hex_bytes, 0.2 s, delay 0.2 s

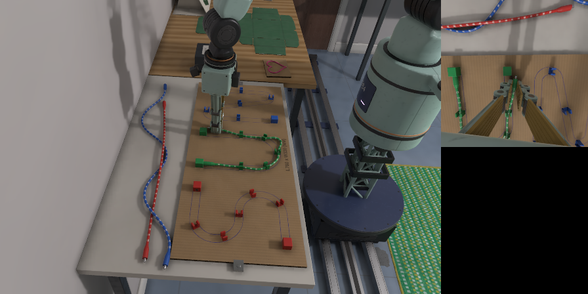R 19 731 858, 0 100 0, 19 0 98, 11. Camera 757, 3 70 72, 100 -4 0

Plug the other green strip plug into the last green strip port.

7F57C37FF7FF7E9787FFF
